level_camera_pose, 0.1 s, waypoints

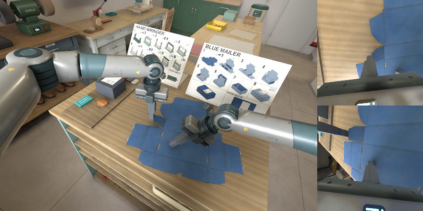R 96 561 359, -54 83 14, 81 56 -20, 0. L 2 533 485, 3 100 0, 97 -3 -23, 0. Base. Camera 576, 4 69 72, 100 -6 0
R524640340446583514581556480000 L500633371503600500597497477000 B500500500

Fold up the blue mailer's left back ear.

R524644340447584513582554480001 L518628366510599498597489476001
